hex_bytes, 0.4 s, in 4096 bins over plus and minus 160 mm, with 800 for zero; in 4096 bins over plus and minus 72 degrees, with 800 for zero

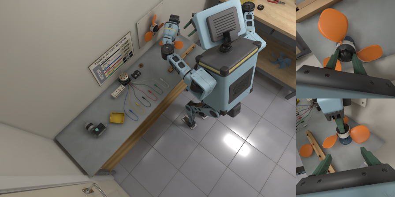R 309 1269 1189, -68 70 -23, -32 1 95, 87. L 173 1297 1144, 0 100 0, -97 0 -23, 40. Base. Camera 1406, -3 92 39, 100 3 0

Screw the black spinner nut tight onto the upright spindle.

80080080080080080034E8048037FD8067FE295A26800800800
